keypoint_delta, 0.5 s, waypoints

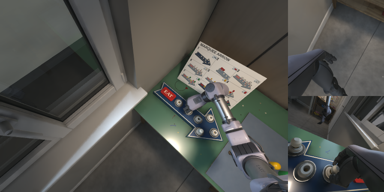R 296 845 236, 0 100 1, -93 0 -36, 27, tips 15 25 124, 22 67 126, 5 67 125, -11 40 66, -27 37 59. L -158 1073 -441, 30 61 -73, 20 -79 -58, 96, tips 15 12 123, 26 -105 124, 5 -106 125, -16 -106 122, -40 -102 103. Base. Camera 1733, 0 93 36, 100 0 0

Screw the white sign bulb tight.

R499499501479500489522500508t501520495i499488497m500489497r500500497l500500498 L500500500499500500499500500t500500500i500500500m500500500 B500500500
